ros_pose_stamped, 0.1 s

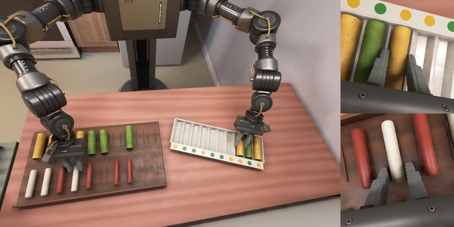R 738 -345 31, 50 -3 -87, -7 -100 0, 27. L 766 334 35, 52 -23 -82, -40 -92 0, 27. Base. Camera 932 -93 725, -46 19 -87, 21 97 10
right_pose: {position: {x: 0.7385, y: -0.3448, z: 0.0311}, orientation: {x: 0.965, y: -0.032, z: 0.259, w: 0.008}}
right_gripper: {position: 0.0272}
left_pose: {position: {x: 0.7662, y: 0.3339, z: 0.0347}, orientation: {x: 0.934, y: -0.194, z: 0.292, w: 0.061}}
left_gripper: {position: 0.0268}
base: {forward: 0.0000, left: 0.0000, turn_left: 0.000}

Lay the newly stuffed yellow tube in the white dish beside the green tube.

right_pose: {position: {x: 0.7385, y: -0.3450, z: 0.0307}, orientation: {x: 0.964, y: -0.032, z: 0.262, w: 0.009}}
right_gripper: {position: 0.0147}
left_pose: {position: {x: 0.7663, y: 0.3338, z: 0.0348}, orientation: {x: 0.934, y: -0.194, z: 0.292, w: 0.061}}
left_gripper: {position: 0.0418}
